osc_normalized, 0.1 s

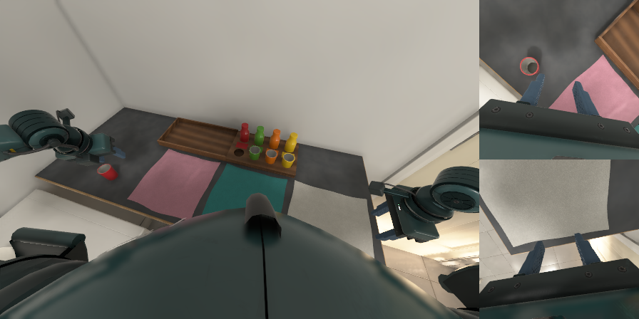R 274 -360 76, 1 -2 -100, 98 -19 2, 56. L 389 454 128, 40 15 -90, 36 -93 0, 52. Base. Head 6 52. Camera 104 8 528, 62 6 -78, 10 -99 0

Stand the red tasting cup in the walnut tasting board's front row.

[0.000, 0.000, 0.000, 0.000, 0.000, 0.000, -0.02, -0.019, 0.100, -0.023, -0.004, -0.003, 0.017, 0.05, 0.000, 0.000, 0.000, 0.000, 0.000]
